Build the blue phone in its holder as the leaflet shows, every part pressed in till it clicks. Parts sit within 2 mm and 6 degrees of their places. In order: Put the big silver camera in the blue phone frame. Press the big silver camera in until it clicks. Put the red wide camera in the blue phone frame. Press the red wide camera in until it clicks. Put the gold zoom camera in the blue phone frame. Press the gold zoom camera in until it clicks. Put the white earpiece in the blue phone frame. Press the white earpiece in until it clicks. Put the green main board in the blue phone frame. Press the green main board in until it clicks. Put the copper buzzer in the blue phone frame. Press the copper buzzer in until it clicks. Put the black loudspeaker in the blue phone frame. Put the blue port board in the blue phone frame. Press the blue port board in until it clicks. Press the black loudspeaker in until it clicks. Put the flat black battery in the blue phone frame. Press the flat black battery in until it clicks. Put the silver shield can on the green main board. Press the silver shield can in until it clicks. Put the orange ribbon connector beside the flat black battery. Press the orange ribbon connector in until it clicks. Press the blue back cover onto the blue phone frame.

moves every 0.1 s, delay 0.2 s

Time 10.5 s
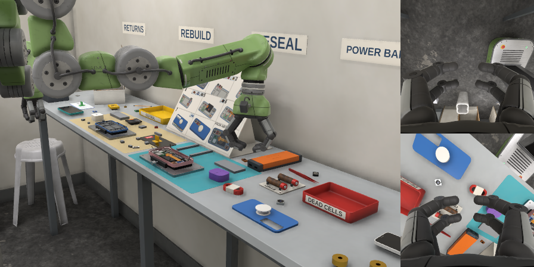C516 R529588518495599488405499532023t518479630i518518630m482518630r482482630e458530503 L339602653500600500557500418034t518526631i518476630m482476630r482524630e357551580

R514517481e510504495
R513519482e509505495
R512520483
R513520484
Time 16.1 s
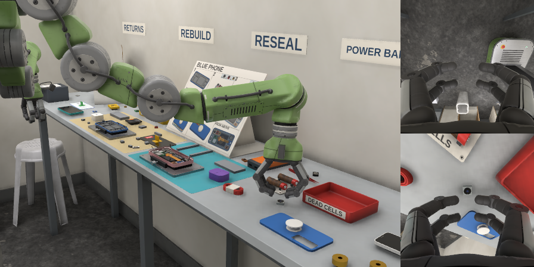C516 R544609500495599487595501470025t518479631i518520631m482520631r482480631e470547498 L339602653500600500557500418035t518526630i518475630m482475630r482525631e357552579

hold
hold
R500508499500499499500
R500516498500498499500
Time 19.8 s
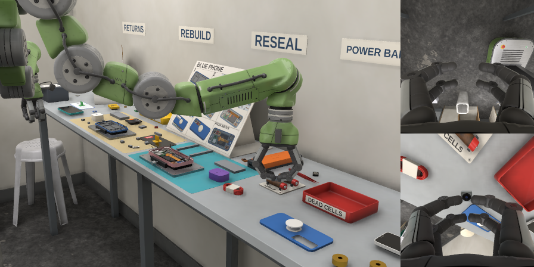C516 R539599505498599487598499479013t518485631i518514631m482509629r482491629e465546499 L339602653500600500557500418035t518526630i518475630m482475630r482525631e357552579

R459497538500487501500i500494497
R459499539500487501500m500498499r500502499
R459501540500487501500t500505498i500492496m500497499r500503499
R459501539500486501500t500506497i500491495m500497498r500503498
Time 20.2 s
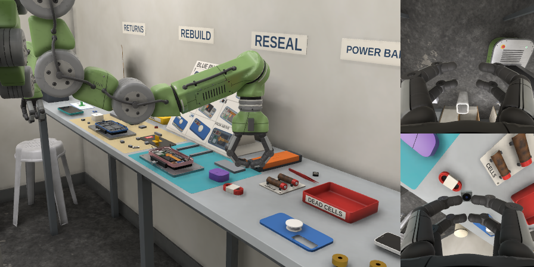C516 R522597521501599486600499497013t518485631i518514631m482508628r482492628e451550503 L339602653500600500557500418035t518526630i518475630m482475630r482525631e357552579

R459500539500486501500
R459500539500487501500t500505497i500492496m500499499r500501499
R459500539500487501500i500493496m500500501r500500501
R459500539500487501500t500504498m500501501r500499501
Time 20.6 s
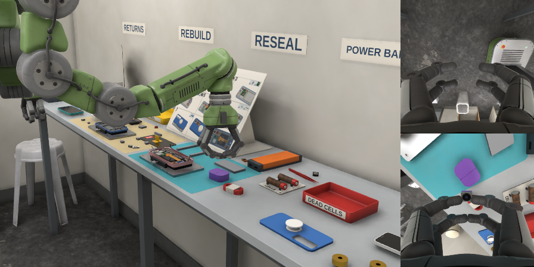C516 R505597538503599486598499518013t518485631i518514631m482507627r482493627e440553506 L339602653500600500557500418035t518526630i518475630m482475630r482525631e357552579

R459500539501487501500i500494497
R459500539501487501500t500503498m500501500r500499500
R459500538500487501500i500495497m500501500r500499500
R460500538500487501500
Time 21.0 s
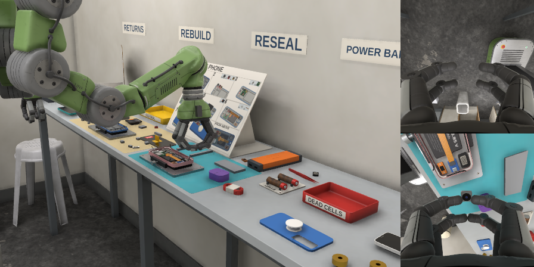C516 R485597558506599487592500539013t518485631i518514631m482508628r482492628e433554509 L339602653500600500557500418035t518526630i518475630m482475630r482525631e357552579

R461500537501487500500
R466500532501489500500t500505497i500494497m500499499r500501499
R475499523501492501500i500493497m500498499r500502499
R484499514501495501500t500506497i500492496
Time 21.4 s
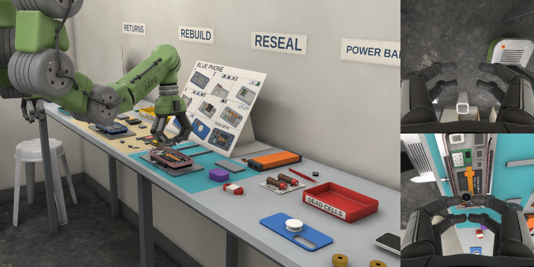C516 R472597572509599487585499553013t518485631i518514631m482508628r482492628e429554515 L339602653500600500557500418035t518526630i518475630m482475630r482525631e357552579

Rm500498499r500502499
Rt500505497
R500500498i500493496m500499500r500501500
Ri500493497m500500501r500500501
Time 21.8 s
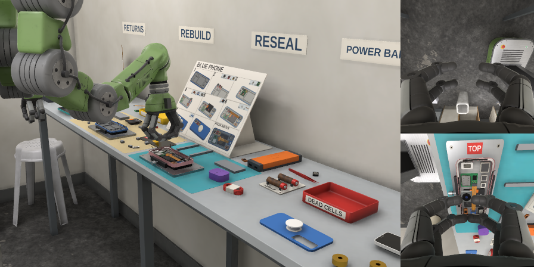C516 R468597576508599488582500557013t518485631i518514631m482507628r482493628e428554516 L339602653500600500557500418035t518526630i518475630m482475630r482525631e357552579

Rt500504497i500494497 B500501500
Rt500504498m500501500r500499500 B501506500
Rt500503498i500495497m500501500r500499500 B502513500
Ri500495498 B503520500
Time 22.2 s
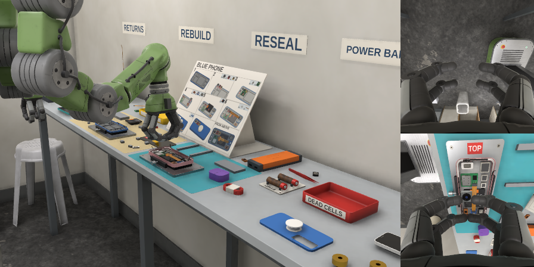C516 R467597576508599489582500557013t518485631i518514631m482508629r482492629e428554517 L339602654500600500557500418035t518526630i518475630m482475630r482525631e356552580

B503526500
Rt500504498 B504532500
Rt500505497i500494496m500499499r500501499 B505538500
Ri500493496 B506543501
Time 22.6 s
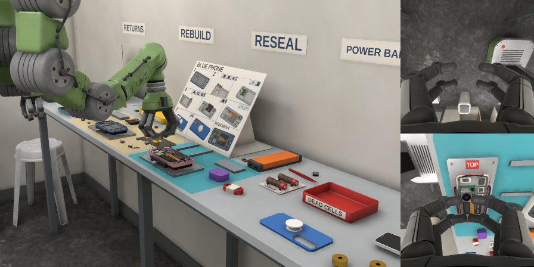C516 R462597586508599489582500557013t518485631i518514631m482508629r482492629e423554527 L334602663500600500557500418035t518526630i518475630m482475630r482525631e352552590

B506548501
Rm500499499r500501499 B507552501
Ri500492496m500498499r500502499 B508556500
Rt500506497 B508558500
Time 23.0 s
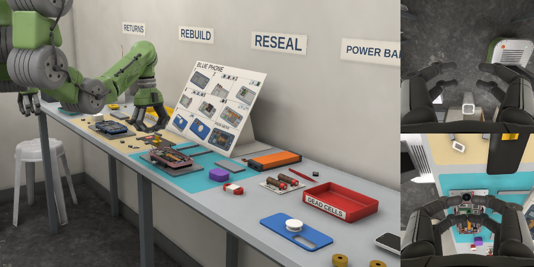C516 R453597604508599489582500557013t518485631i518514631m482508628r482492628e414554545 L324602681500600500557500418035t518526630i518475630m482475630r482525631e342552608

B508561500
Rt500505497 B508563501
Rm500499500r500501500 B508563501
Ri500493496 B508563501
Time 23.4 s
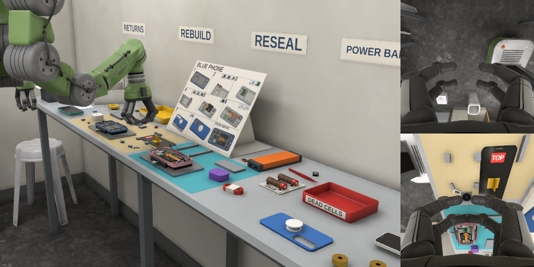C516 R441597628508599489582500557013t518485631i518514631m482507627r482493627e402554568 L312602705500600500557500418035t518526630i518475630m482475630r482525631e330552631

Rm500500501r500500501 B509562500
Rt500504498i500493497 B509561500
Ri500494497m500501500r500499500 B508559501
Rm500501500 B507556501
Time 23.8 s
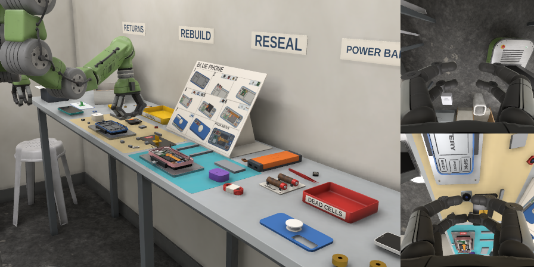C516 R428597652508599488582500557013t518485631i518514631m482507628r482493628e389554593 L299602729500600500557500418035t518526630i518475630m482475630r482525631e318552656

Rt500503498i500495497r500499500 B507551500
B506547500
Rt500504498i500494497r500501500 B506543501
Rt500505497i500493496m500499499 B505538501
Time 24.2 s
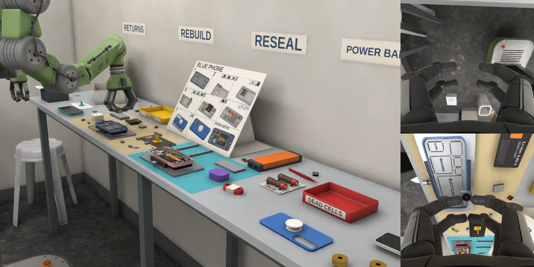C516 R417597673508599488582500557013t518485631i518514631m482508628r482492628e379554613 L289603750500600500557500418035t518526630i518475630m482475630r482525631e307552676

Rm500498499r500502499 B504532500
B503526500
Ri500493497 B503520500
B502513500
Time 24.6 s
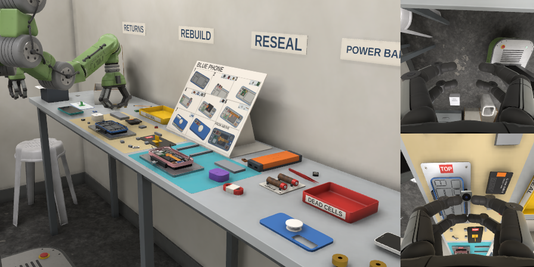C516 R411597686508599488582500557013t518485631i518514631m482507628r482493628e372554626 L282603763500600500557500418035t518526630i518475630m482475630r482525631e300552688

Ri500494497m500500501r500499500 B501506500
Rt500504498
hold
hold
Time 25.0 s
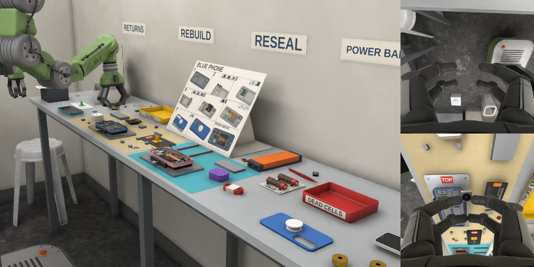C516 R409597689508599488582500558013t518485631i518514631m482507629r482492628e370554629 L280602766500600500557500418035t518526630i518475630m482475630r482525631e299552691

hold
hold
R497506493m500501500
R496513486
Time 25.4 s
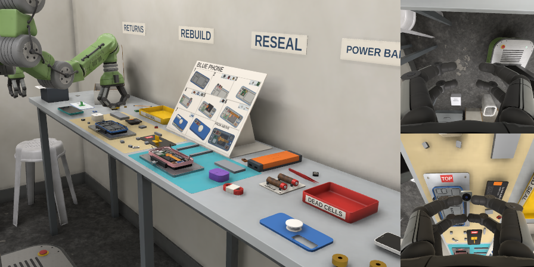C516 R409597689508599489582500558013t518485631i518514631m482507629r482492628e371554629 L280602765500600500557500418035t518526630i518475630m482475630r482525631e299552692

R495516483
R495515484
R496513486500501500500t500505497m500499499r500501500
R497511489i500493497
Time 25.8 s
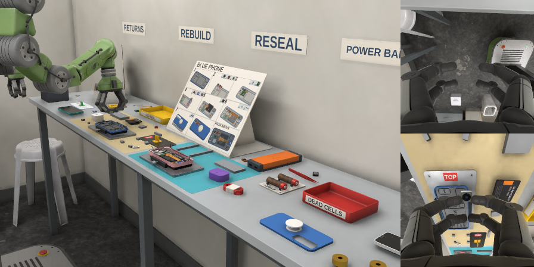C516 R407604683508599489582500557013t518485631i518514631m482508629r482492628e368558623 L280602765500600500557500418035t518526630i518475630m482475630r482525631e299552692

R498506494
R499502497
hold
hold
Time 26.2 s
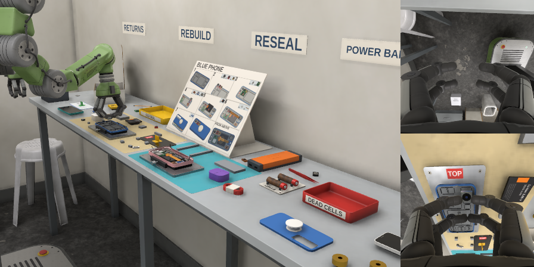C516 R406607680508599488582500557013t518485631i518514631m482508628r482493628e367560621 L280602766500600500557500418035t518526630i518475630m482475630r482525631e298552692

hold
hold
R500499498
hold
Rt500504498i500494497
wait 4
